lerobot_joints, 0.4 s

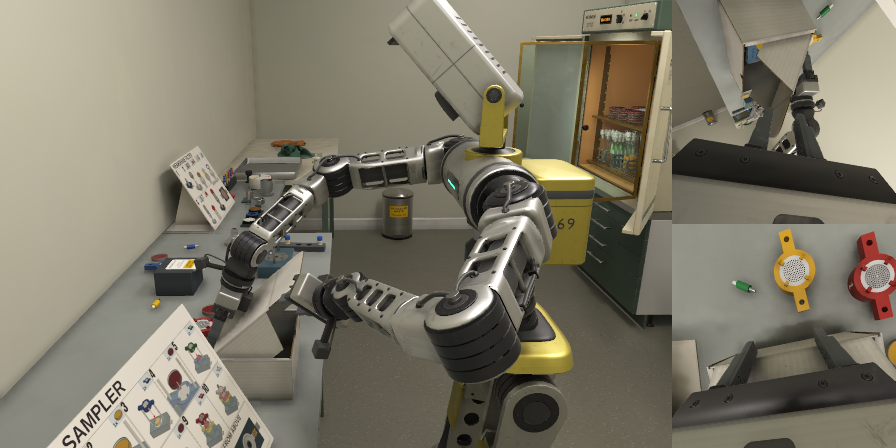R joints 83 11 -110 65 69 -56 -115, 598 -54 95, 41 1 -91, 1 -100 0, 80. L joints 69 67 -96 132 15 -19 13, 410 85 228, 56 -72 -41, 74 21 64, 30. Torso joints 482. Base. Camera 309 1047 687, 2 -95 -30, -100 -2 -1
{"right_j1.pos": 83.0, "right_j2.pos": 11.4, "right_j3.pos": -109.7, "right_j4.pos": 65.4, "right_j5.pos": 69.1, "right_j6.pos": -55.6, "right_j7.pos": -114.5, "right_grip.pos": 72, "left_j1.pos": 68.9, "left_j2.pos": 67.1, "left_j3.pos": -96.2, "left_j4.pos": 132.3, "left_j5.pos": 14.6, "left_j6.pos": -18.7, "left_j7.pos": 12.6, "left_grip.pos": 27, "t1.pos": 481.9, "forward.pos": 0.0, "left.pos": 0.0, "turn_left.pos": 0.0}

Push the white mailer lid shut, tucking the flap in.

{"right_j1.pos": 83.0, "right_j2.pos": 11.5, "right_j3.pos": -109.7, "right_j4.pos": 65.6, "right_j5.pos": 68.9, "right_j6.pos": -55.4, "right_j7.pos": -114.3, "right_grip.pos": 72, "left_j1.pos": 94.4, "left_j2.pos": 65.3, "left_j3.pos": -119.0, "left_j4.pos": 127.8, "left_j5.pos": 28.6, "left_j6.pos": -2.9, "left_j7.pos": -4.8, "left_grip.pos": 27, "t1.pos": 481.7, "forward.pos": -0.1, "left.pos": 0.0, "turn_left.pos": 0.0}
